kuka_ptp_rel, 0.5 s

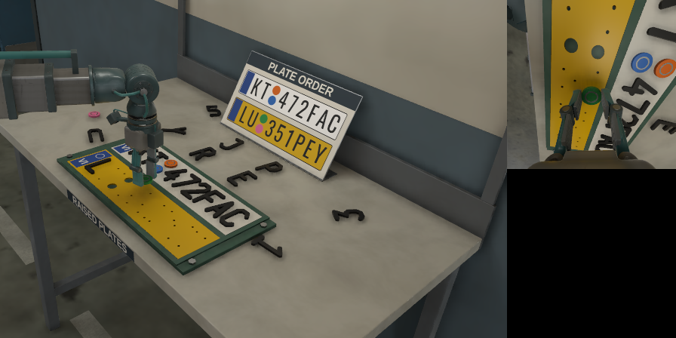R joints 26 89 53 52 0 -89 -131, 559 -246 49, 0 -1 -100, 97 26 0, 33. Torso joints 663. Camera -6 -1157 710, 61 60 -51, 73 -68 7

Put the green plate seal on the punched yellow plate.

PTP_REL {A1 -4.18, A2 -1.40, A3 -9.6, A4 -9.5, A5 0.00, A6 1.40, A7 4.19}
GRIP(0.2)
